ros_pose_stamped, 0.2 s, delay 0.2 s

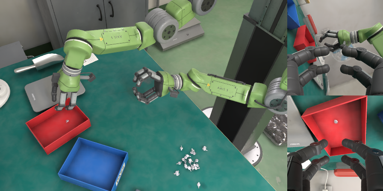R 716 -186 121, 42 -7 -90, 8 100 -4, 25, tips 18 -20 146, 18 20 147, -18 20 146, -18 -20 146. L 469 -96 150, 96 -20 18, -23 -25 94, 19, tips 18 18 131, 18 -17 131, -18 -17 131, -18 18 131. Camera 751 452 834, -33 -56 -76, -86 50 0
right_pose: {position: {x: 0.7159, y: -0.1855, z: 0.1212}, orientation: {x: 0.035, y: 0.975, z: -0.030, w: 0.218}}
right_gripper: {position: 0.0250}
right_thumb: {thumb_x: 0.0184, thumb_y: -0.0205, thumb_z: 0.1462}
right_index: {index_x: 0.0184, index_y: 0.0205, index_z: 0.1466}
right_middle: {middle_x: -0.0184, middle_y: 0.0198, middle_z: 0.1461}
right_ring: {ring_x: -0.0184, ring_y: -0.0198, ring_z: 0.1461}
left_pose: {position: {x: 0.4694, y: -0.0960, z: 0.1504}, orientation: {x: 0.551, y: 0.326, z: 0.569, w: 0.516}}
left_gripper: {position: 0.0194}
left_thumb: {thumb_x: 0.0184, thumb_y: 0.0182, thumb_z: 0.1310}
left_index: {index_x: 0.0184, index_y: -0.0173, index_z: 0.1310}
left_middle: {middle_x: -0.0184, middle_y: -0.0172, middle_z: 0.1308}
left_ring: {ring_x: -0.0184, ring_y: 0.0175, ring_z: 0.1305}

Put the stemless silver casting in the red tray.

finished: true
